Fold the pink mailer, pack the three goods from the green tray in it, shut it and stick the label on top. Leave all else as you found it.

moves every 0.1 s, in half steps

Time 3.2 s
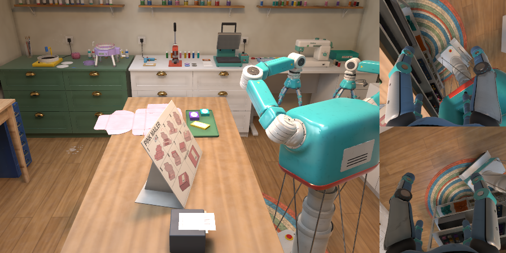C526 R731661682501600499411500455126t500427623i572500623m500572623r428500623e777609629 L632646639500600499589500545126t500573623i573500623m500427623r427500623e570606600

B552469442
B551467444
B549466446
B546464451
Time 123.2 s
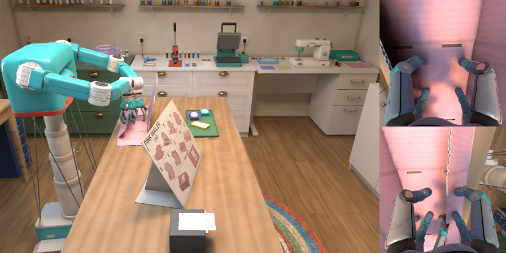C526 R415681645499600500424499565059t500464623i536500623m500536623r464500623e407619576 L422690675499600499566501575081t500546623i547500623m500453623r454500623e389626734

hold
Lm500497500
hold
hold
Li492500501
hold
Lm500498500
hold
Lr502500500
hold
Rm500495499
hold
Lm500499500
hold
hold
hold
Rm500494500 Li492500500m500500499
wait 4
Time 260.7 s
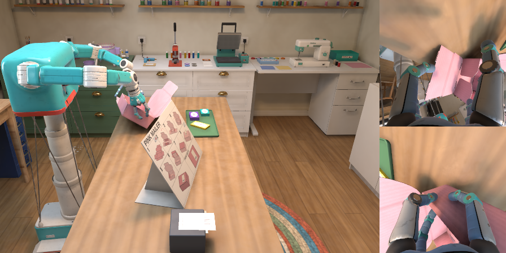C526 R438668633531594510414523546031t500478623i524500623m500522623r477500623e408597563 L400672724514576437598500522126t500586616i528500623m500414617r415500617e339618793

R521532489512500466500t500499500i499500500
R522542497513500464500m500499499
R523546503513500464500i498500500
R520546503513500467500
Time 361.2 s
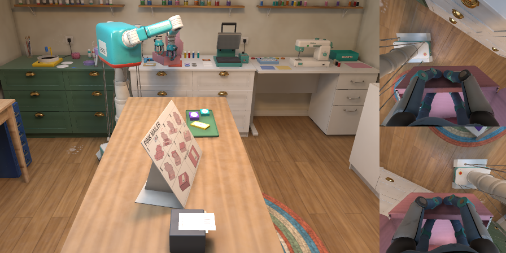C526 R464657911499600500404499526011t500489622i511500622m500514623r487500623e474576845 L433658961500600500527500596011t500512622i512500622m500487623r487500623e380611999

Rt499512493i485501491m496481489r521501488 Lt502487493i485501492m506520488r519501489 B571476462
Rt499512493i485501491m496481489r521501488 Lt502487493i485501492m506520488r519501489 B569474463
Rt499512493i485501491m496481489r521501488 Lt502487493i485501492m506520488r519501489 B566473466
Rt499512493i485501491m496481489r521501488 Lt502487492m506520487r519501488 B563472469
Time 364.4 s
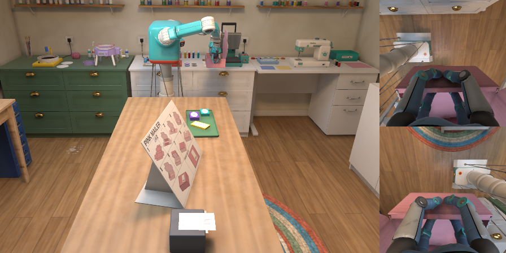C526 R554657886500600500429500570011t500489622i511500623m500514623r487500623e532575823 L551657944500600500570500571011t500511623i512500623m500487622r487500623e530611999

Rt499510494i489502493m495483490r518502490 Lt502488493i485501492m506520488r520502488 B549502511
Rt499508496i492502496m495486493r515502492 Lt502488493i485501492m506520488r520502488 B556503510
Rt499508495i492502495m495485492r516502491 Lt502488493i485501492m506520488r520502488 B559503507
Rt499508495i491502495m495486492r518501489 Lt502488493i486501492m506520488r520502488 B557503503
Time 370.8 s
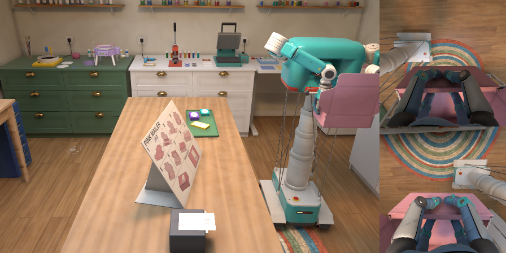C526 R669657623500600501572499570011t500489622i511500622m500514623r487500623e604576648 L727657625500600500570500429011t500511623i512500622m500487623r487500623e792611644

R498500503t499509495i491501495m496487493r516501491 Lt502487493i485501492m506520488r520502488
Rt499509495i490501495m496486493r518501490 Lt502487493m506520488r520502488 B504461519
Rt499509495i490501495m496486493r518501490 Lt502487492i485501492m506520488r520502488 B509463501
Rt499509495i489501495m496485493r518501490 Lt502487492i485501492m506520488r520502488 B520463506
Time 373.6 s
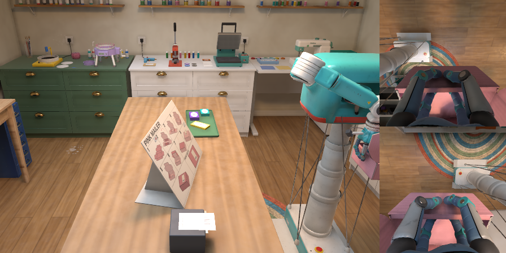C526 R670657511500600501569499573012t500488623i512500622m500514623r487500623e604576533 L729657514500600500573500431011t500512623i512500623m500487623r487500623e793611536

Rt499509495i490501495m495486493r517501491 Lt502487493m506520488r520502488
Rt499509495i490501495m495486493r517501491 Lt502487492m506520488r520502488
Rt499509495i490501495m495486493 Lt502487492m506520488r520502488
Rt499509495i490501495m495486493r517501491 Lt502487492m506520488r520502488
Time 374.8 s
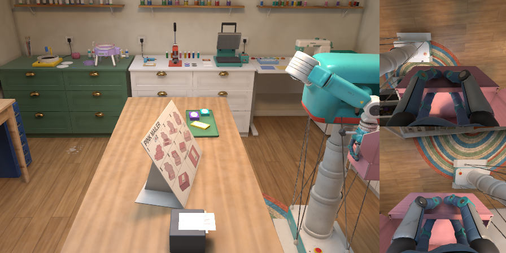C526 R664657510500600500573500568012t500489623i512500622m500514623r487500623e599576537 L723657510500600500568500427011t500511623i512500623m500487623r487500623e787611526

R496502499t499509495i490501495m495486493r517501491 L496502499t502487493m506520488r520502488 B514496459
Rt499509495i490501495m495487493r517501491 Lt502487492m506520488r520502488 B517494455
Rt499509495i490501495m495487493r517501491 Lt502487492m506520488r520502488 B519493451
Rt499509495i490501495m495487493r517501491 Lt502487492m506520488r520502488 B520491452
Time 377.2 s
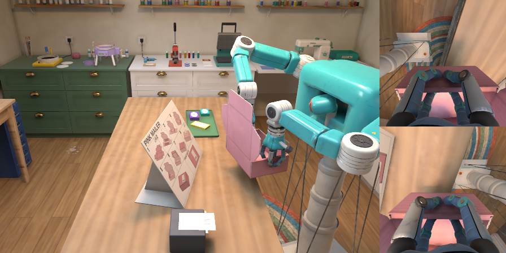C526 R558657554501600500589499454012t500488623i512500622m500514623r487500623e562576622 L578657499501600500454500411011t500511623i512500622m500487623r487500623e616612441

Rt499509495m495487494 Lt502487493m506520488r520502488 B507446497
R503500500t499509495m495487494 Lt502487493m506520488r520502488 B504445504
Rt499509495m495487493 Lt502487492i486501492m506520488r520502488 B501444512
R503500500t499509495m495487493 Lt502487492m506520488r520502488 B501443518
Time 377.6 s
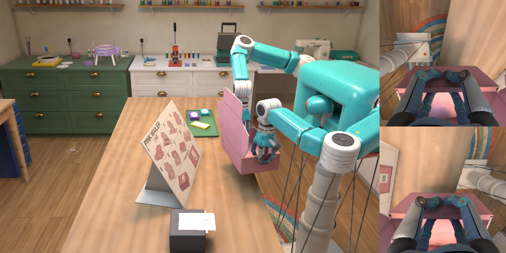C526 R553657559501600500586499448012t500488623i512500623m500514623r487500623e561576625 L570657503501600500449500414011t500512623i512500623m500487623r487500623e607612442

Rt499509495m495487493 Lt502487492i485501492m506520488r519502488 B510444517
Rt499509495m495487494 Lt502487493m506520488r520502488 B522444519
Rt499509495m495487494 L491506498t502487493m506520488r520502488 B527445520
Rt499509495m495487494 Lt502487493m506520488r520502488 B521445521
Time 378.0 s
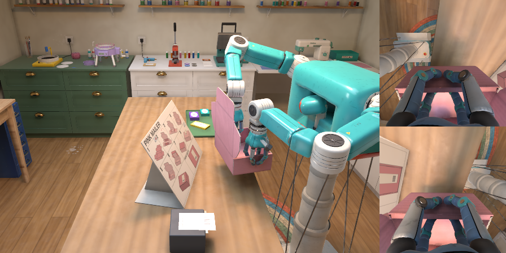C526 R544657557501600500585499448012t500488623i512500623m500514623r487500623e552576623 L559657501500600500448500415011t500512623i512500623m500487623r487500622e597612440

Rt499509495m495487493 Lt502487492i485501492m506520488r520502488 B509445522
Rt499509495m495487493 Lt502487492m506520488r520502488
Rt499509495m495487493 Lt502487492i485501492m506520488r520502488
Rt499509495m495487493 Lt502487493i485501492m506520488r520502488
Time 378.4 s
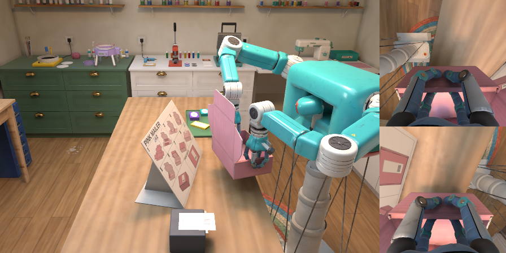C526 R543656550500600500588500453012t500488623i512500623m500514623r487500623e545576617 L562657495500600500453500412011t500511622i512500623m500487623r487500622e601611437

Rt499509495m495487494 Lt502487493i485501492m506520488r520502488
Rt499509495m495487494 Lt502487493i485501492m506520488r520502488
Rt499509495m495487494 Lt502487493i485501492m506520488r520502488
Rt499509495m495487493 Lt502487492i485501492m506520488r520502488
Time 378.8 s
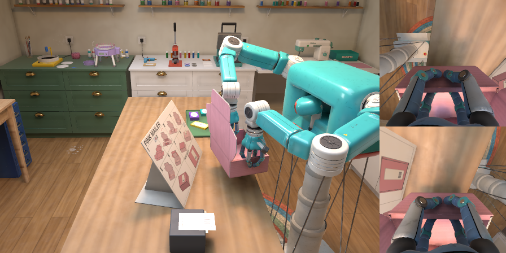C526 R541657554501600500587499450012t500488623i512500623m500514623r487500623e547576620 L559657498500600500450500413011t500512623i512500623m500487623r487500623e597612438

Rt499509495m495487493 L502500501t502487492i485501492m506520488r520502488
Rt499509495m495487493 Lt502487492i485501492m506520488r519502488
R503506500t499510494m495487493 L503506500t502487493i485501492m506520488r520502488 B500500499
R510530503t499510494m495487493 L510532503t502487493m506520488r520502488
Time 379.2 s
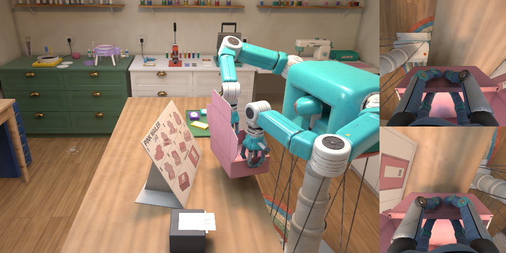C526 R541657553501600500587499451012t500488623i512500623m500514623r487500623e545576618 L559657497500600500451500413011t500511622i512500623m500487623r487500622e599612437

R507562508t499510494i489500494m495486493 L507564508t502487493i485501492m506520488r520502488
R509576515t499510494m495486493 L504576514t502487492i484501491m506520488r519502488
R513570513t499509495i490500495m495487494 L513568513t502487492i485501492m506520488r519502488
R512552501t499509495m495487493e496524486 L513552503t502487492i486501493m506519488r520502488
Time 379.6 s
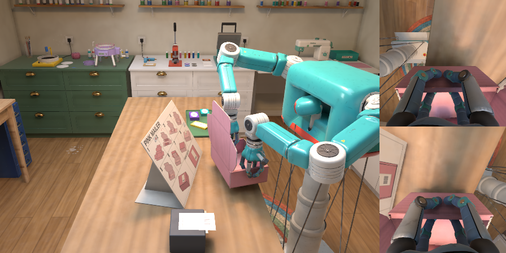C526 R543671556501600500587499451012t500489622i512500622m500514623r487500623e545584619 L560671500501600500451500413011t500511623i512500623m500487623r487500622e598620439

R502536494t499509495m495487493 L505536497t502487493i485501492m506520488r520502488
R498528496500498500500t499509495m495487493 L500528497500498500500t502487493i485501492m506520488r519502488
R502524501t499509495m495487494 L503524500t502487492i484501491m506519488r519502488
R503514500t499510495m495487494 L506514499t502487492i486501492m506519488r519502488
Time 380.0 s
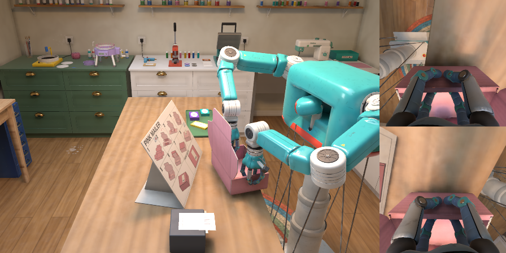C526 R543678555501600500587499451012t500488622i512500622m500514623r487500623e545588617 L561678499501600500451500413011t500512623i512500623m500487623r487500622e600623439

Rt499510495m495487494 L504506498t502487492i486501492m506519488r520502488
Rt499509495m495487493 Lt502487492m506519488r519502488
Rt499509495m495487493 Lt502487492m506519488r519502488
Rt499509495m495487493 Lt502487493i486501492m506519488r519502488
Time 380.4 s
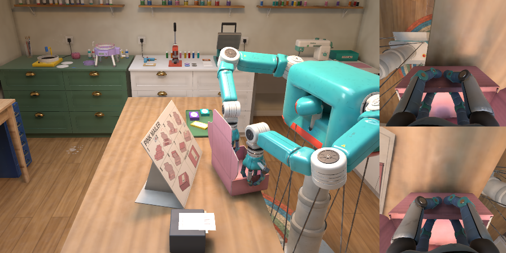C526 R543679555501600500587499451012t500488622i512500622m500514623r487500623e545588617 L561679499501600500451500413011t500512622i512500623m500487623r487500622e600623439

Rt499510494m495487493 Lt502487493i486501492m506519488r519502488
R503500502t499510494m495487493 L503500500t502487493i486501492m506519488r519502488
R505498504t499510494m495487493 L506500499t502487492i486501492m506519488r519502488
Rt499509495m495487494 L507500501t502487492i486501492m506519488r519502488
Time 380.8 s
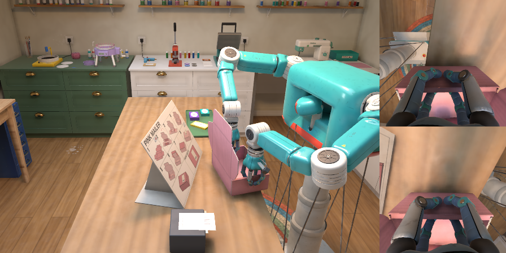C526 R543679555501600500587499451012t500489622i512500622m500514623r487500623e545588617 L561679499501600500451500413011t500512623i512500622m500487623r487500622e600623439

R503500502t499510494i488500493m495485492 L506500499t502487492i485501492m506519488r520502488
Rt499512493i486500492m495483491r519500489 Lt502487493i485501492m506519489r520502488
Rt499513493i484500491m495481490r521500488 Lt502487493i485501492m506519488r520502488
Rt499513493m495481490r520500489 Lt502487492i485501492m506519488r520502488
R500504503t499513492m495481489 L501504498t502487492i485501492m506519488r519502488
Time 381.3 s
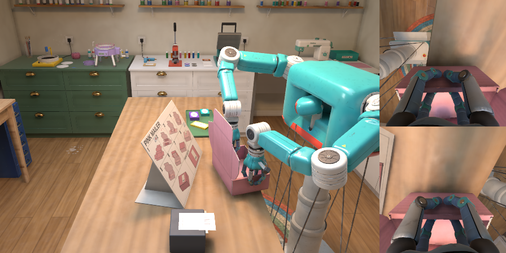C526 R544678555501600500587499451011t500489622i511500622m500514623r487500623e545588617 L562679499501600500451500413011t500512623i512500622m500487623r487500622e600623439

R500510503t499513492m495482489 L501508498t502487492i485501492m506519488r519502488
R502512501t499513492m495482489 L503512500t502487493i485501492m506519489r520502488
R502512501t499513493m495482490 L503514500t502487493i485501492m506519489r520502488
R502514501t499513492m495482490 L501512498t502487493i485501492m506519489r520502488
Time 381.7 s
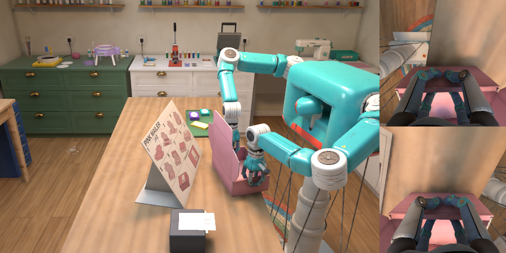C526 R544680555501600500587499451011t500489622i511500622m500514623r487500623e545589616 L562681499501600500451500413011t500512623i512500623m500487623r487500622e600624439

R503514502t499513492m495482490 L501512498t502487492m506520488r519502488
R503510502t499513493m495481490 Lt502487493i484501491m506520488r519502488
R502502501t499512493m495482490 L502500501t502487492m506520488r519502488
Rt499512493m495482490 Lt502488492m506520488r520502488
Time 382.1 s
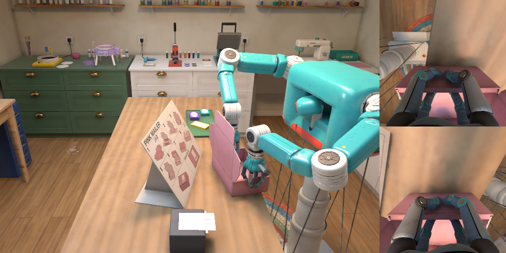C526 R544681555501600500587499451011t500489622i511500622m500514623r487500623e545590616 L562681499500600500452500413011t500511622i512500622m500487623r487500622e600625439

R502502501t499513492m495481489 L501502498t502488492m506520488r520502488
Rt499513492m495481489 Lt502488493i485501492m506520488r520502488
Rt499513492m495481489 Lt502488493i485501492m506520488r520502488
Rt499512492m495482489 Lt502488493i485501492m506520488r520502488
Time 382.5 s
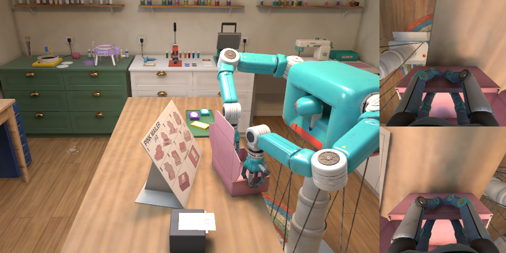C526 R544681555501600500587499451011t500489622i511500622m500514623r487500623e545590616 L562681499500600500451500413011t500512622i512500623m500487623r487500622e600625439

Rt499509495i489500494m497487493r514500493 Lt501491495i489500494m503514492r514502492
Rt500503498i497500498m499496498r504500498 Lt500497499i497500499m501504498r504500498
Rt500499500i501500500m500501500r499500500 Lt500501500i501500500m500499500r499500500
Rt500498500i502500500m500502500r498500500 Lt500502500i502500500m500498500r498500500
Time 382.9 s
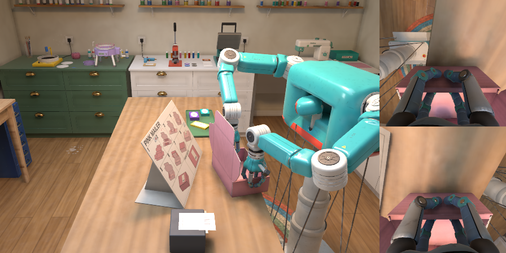C526 R544681555501600500587499451013t500488622i512500623m500515623r485500624e545590616 L562681499501600500451500413013t500512623i513500623m500486623r486500623e600625439

Rt500497500i503500500m500503500r497500500 Lt500503500i503500500m500497500r497500500
Rt500496500i505500500m500504500r495500500 Lt500505500i505500500m500496500r496500500
R502502501t500485500i515500500m500514500r486500499 Lt500515500i516500500m500486500r486500500
Rt500478500i522500500m500524499r476500498 Lm500484499r483500499
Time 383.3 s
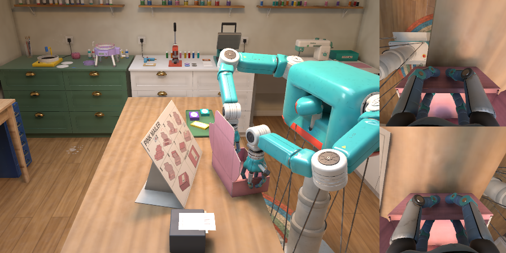C526 R544681555501600500587499451024t500482622i517500623m500520623r480500624e544590616 L562681499501600500452500413025t500519623i518500623m500481623r481500623e601625439

Rt500473501i527500501m500529499r472500499 Lt500510500i511500500r487500500
Rt500473501i529500501m500528500r473500500 Lm500495500r495500500
Rt500473500i529500500m500527500r474500500 Lr500500501
Rt500477499i526500499m500522500r477500500 Lm500502501r502500501
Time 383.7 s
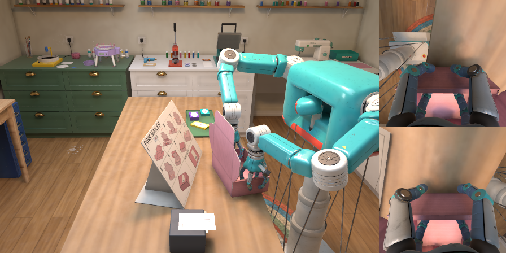C526 R544681555501600500587499451088t500450624i549500624m500551624r450500623e544590616 L562681499501600500452500413046t500529623i529500623m500469623r469500623e601625439

Rt500484500i517500499
Rt500492500 Lr501500500
hold
hold
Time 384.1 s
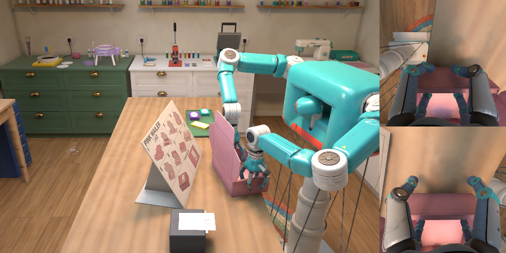C526 R544681555501600500587499451118t500434624i565500623m500565623r434500623e544590616 L562681499501600500452500413045t500529623i529500623m500471623r471500623e601625439

hold
hold
hold
hold
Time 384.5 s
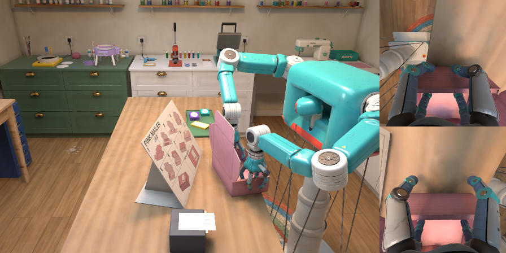C526 R544681555501600500587499451118t500434623i566500623m500565623r434500623e544590616 L562681499501600500452500413044t500529623i529500623m500471623r471500623e601625439

hold
hold
R502496501 L502494501
R503472502 L502472501
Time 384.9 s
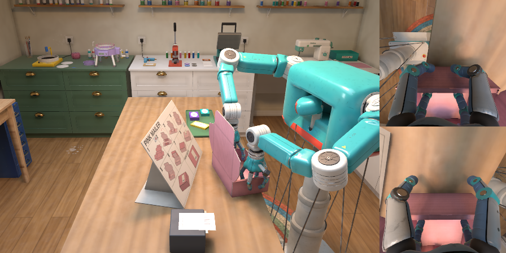C526 R544681555501600500587499451118t500434623i566500623m500565623r434500623e544590616 L562681499501600500452500413044t500529623i529500623m500471623r471500623e600624439

R502448501 L502448501
R502438501 L503438500
R500442510500502500500 L504442495502500501500
R489458543499510502500 L510462480505500507500
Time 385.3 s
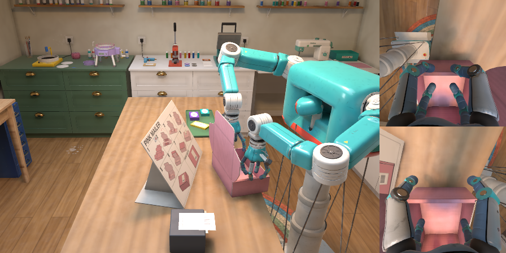C526 R543668556501600500587499451118t500434623i566500623m500565623r434500623e546582620 L562668499500600500451500413044t500529623i529500623m500471623r471500623e599618437

R482476578500520500500e513472577 L517480462510500510500
R476488601500526500500e520478595 L520490452514500514500
R475494613500528500500e528484604 L522490446516500515500
R473502619500528500500e535490601 L526490441516500515500
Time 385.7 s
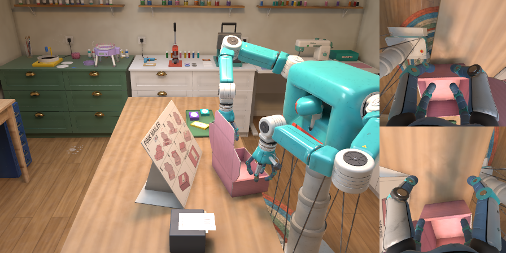C526 R538664576500600499577499436118t500434623i566500623m500566623r434500623e550578640 L566665489490599510451504413044t500529623i529500623m500471623r471500623e611617425

R471504617500528500500e540494595 L527490440516502518500
R471506617502530501500e545494592 L526490439516502518500
R473506619502530501500e548500584 L526490439518500516500
R473506619501530498500e550502575 L526490439518498516500
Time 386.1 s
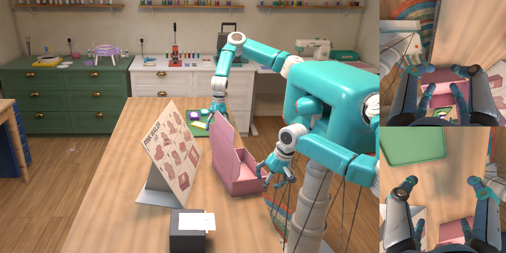C526 R532665602500600499561499421118t500434623i566500623m500566623r434500623e560577660 L571662476478595522450508414044t500529623i529500623m500471623r471500623e632614412

R471504617501530498500e550498565 L526490439516500518500
R471502617500530500500 L527490437516500518500
R471502617500528500500 L525490436518500516500
R471502617500528500500 L526490439518500516500
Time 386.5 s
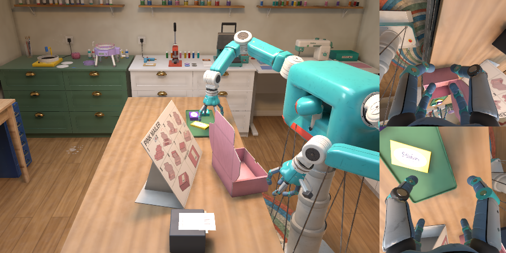C526 R526666628500600499542499409118t500434623i566500623m500566623r434500623e571578673 L576659463466588534449513415044t500529623i529500623m500471623r471500623e654606406

R471502617502530501500 L526490439518500516500
R471502617502530501500 L526492439516500518500
R475504605502526501500 L522492443515500517500
R486504563502516501500 L512496466508500509500
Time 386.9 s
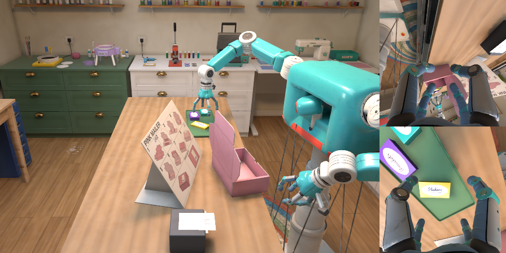C526 R520666651500600499523499403118t500434623i566500623m500566623r434500623e578580680 L580657452457579543447517417044t500529623i529500623m500471623r471500623e670595406

R495502519 L504500488
hold
hold
hold
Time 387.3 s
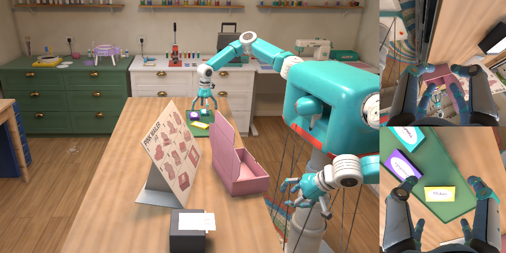C526 R519666656500600500519500402118t500434623i566500623m500566623r434500623e579580680 L581656449455577545447517417044t500529623i529500623m500471623r471500623e671594407

hold
L500502503
L500504503
R500502500
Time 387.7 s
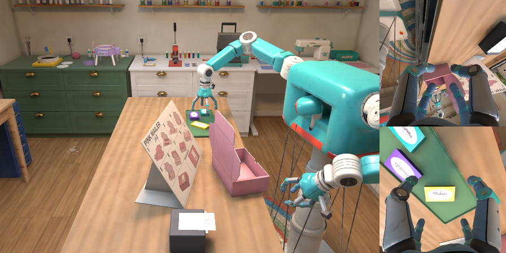C526 R519666656499600500519500402118t500434623i566500623m500566623r434500623e579580680 L581656449455577545447518417044t500529623i529500623m500471623r471500623e671594407

hold
hold
hold
hold
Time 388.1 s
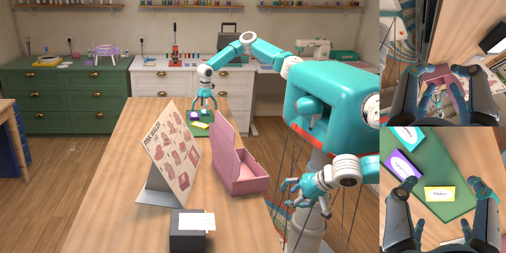C526 R519666656499600500519500402118t500434623i566500623m500566623r434500623e579580680 L581656449455577545447518417044t500529623i529500623m500471623r471500623e671594407

L500498503500500503500
L498496506503500505500
L496492512506502505500
L493488515509504507500e497494500
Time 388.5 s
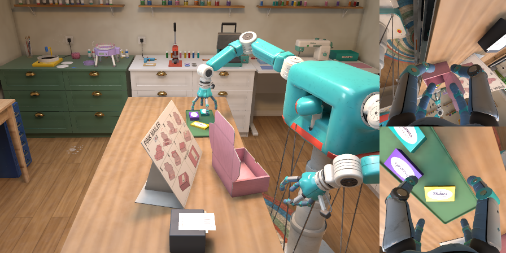C526 R519666656499600500519500402118t500434623i566500623m500566623r434500623e579580680 L580655451453575547446518418044t500529623i529500623m500471623r471500623e672594407

L490484515509506512500
L488480516510504513500
L488476519513504516500e499498502
Re498494496 L484472518514502518500e500494500
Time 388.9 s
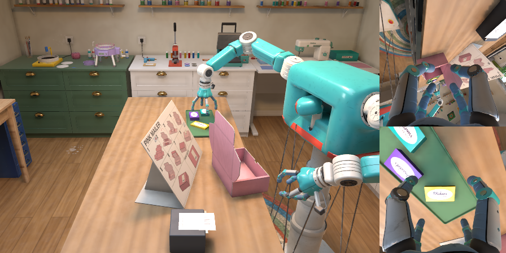C526 R519666656499600500519500402118t500434623i566500623m500566623r434500623e579580680 L578650454448566555441520422044t500529623i529500623m500471623r471500623e671594407

L479468517514500521500e500498500
L477464513513500523500
L475464506511496524500e503500500
L473464502511492524500e499496502
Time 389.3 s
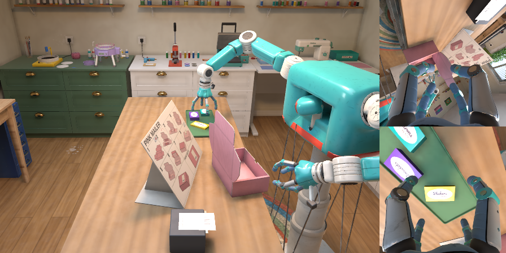C526 R519666656499600500519500402118t500434623i566500623m500566623r434500623e578579680 L572642457438550560439517423044t500529623i529500623m500471623r471500623e671594407

L470462496510490526500e503496500
L470466489509486525500e503500500
L471468479505482522500e503498500
L471476472501480518500
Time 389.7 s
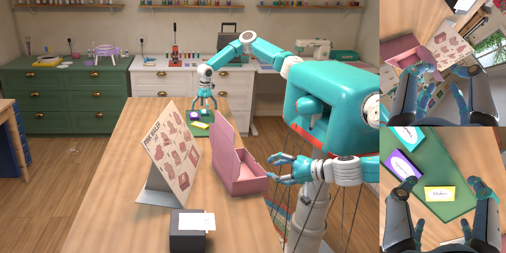C526 R519666656499600500519500402118t500434623i566500623m500566623r434500623e578579680 L565634455424535556445512418044t500529623i529500623m500471623r471500623e671593407

L472482468499476514500e503500500
L476492463497474510500e496496502
L480500461493476505500
L485510460491476498500
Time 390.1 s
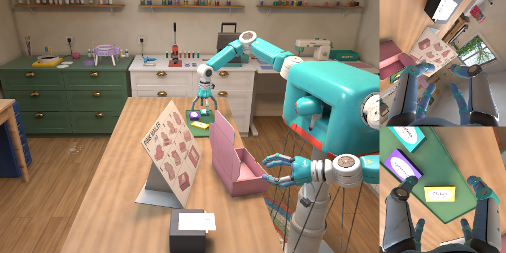C526 R519666656500600500519500402118t500434623i566500623m500566623r434500623e578579680 L559631446413530540459505409044t500529623i529500623m500471623r471500623e671594407

L491518460489478494500e500498500
L499526463489480489500e503498500
L505534468488484483500e503500500
L511540476489488479500e500500500
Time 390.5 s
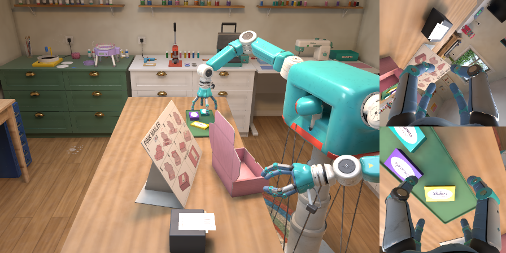C526 R519666656499600500519500402118t500434623i566500623m500566623r434500623e578579680 L558637438411539524474500404044t500529623i529500623m500471623r471500623e671594407

L518542484489494476500e503498500
L525542491490498474500e499498502
L528544500494502472500e503498500
L531540506495508473500e500498500
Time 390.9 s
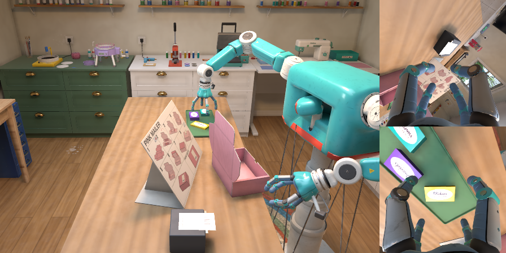C526 R519666656499600500519500402118t500434623i566500623m500566623r434500623e578579680 L562645435419555519476498403044t500529623i529500623m500471623r471500623e672594407

L533536513497512475500e503498500
L535534517500514474500
L535528523503516477500
L533522526505518481500
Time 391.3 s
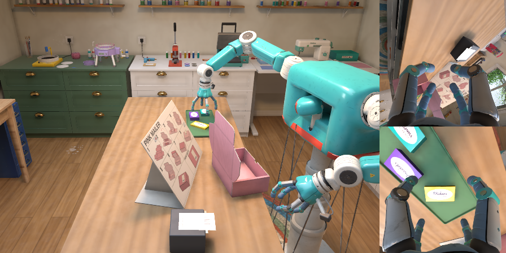C526 R519666656499600500519500402118t500434623i566500623m500566623r434500623e578579680 L570653439434571526466503406044t500529623i529500623m500471623r471500623e672594407

L532518528505520484500
L529512528506518487500
L527508527507516488500
L524506524506516489500
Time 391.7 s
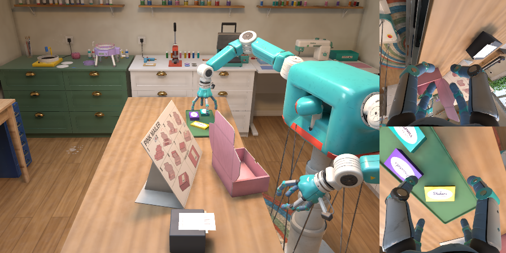C526 R519666656499600500519500402118t500434623i566500623m500566623r434500623e578579680 L577656445447576537455511412044t500529623i529500623m500471623r471500623e672594407

L519504520506514492500
L515504517507512495500
L511502511505508497500
L508502506502504497500
